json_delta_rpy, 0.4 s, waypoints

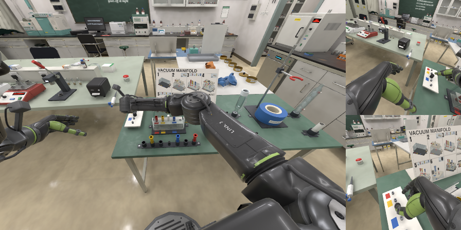R 708 12 109, 54 33 -77, 53 -85 0, 23, tips 15 21 124, 15 73 126, 6 44 74, -10 40 66, -21 39 60. L 530 234 199, 31 -64 -70, -90 -44 0, 96, tips 15 12 123, 21 -106 124, 4 -106 125, -13 -107 122, -28 -104 102. Base. Head -19 42. Camera 103 -26 549, 70 -24 -67, -32 -95 0

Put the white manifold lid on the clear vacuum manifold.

{"right": {"position": {"x": 11.6, "y": 14.8, "z": -15.9}, "rotation": {"roll": 3.1, "pitch": -4.6, "yaw": 1.7}, "thumb": {"thumb_x": 0.1, "thumb_y": -0.2, "thumb_z": 0.0}, "index": {"index_x": -0.1, "index_y": 0.1, "index_z": 0.0}, "middle": {"middle_x": -0.1, "middle_y": 0.0, "middle_z": -0.2}, "ring": {"ring_x": 0.0, "ring_y": -0.7, "ring_z": -0.2}, "little": {"little_x": 0.2, "little_y": -0.1, "little_z": 0.1}}, "left": {"position": {"x": 0.1, "y": -0.1, "z": -0.1}, "rotation": {"roll": 0.1, "pitch": 0.0, "yaw": 0.0}, "thumb": {"thumb_x": 0.0, "thumb_y": -0.1, "thumb_z": 0.0}, "index": {"index_x": 0.0, "index_y": 0.1, "index_z": 0.0}, "middle": {"middle_x": 0.0, "middle_y": 0.1, "middle_z": 0.0}}, "base": {"forward": -0.1, "left": -0.1, "turn_left": 0.0}}
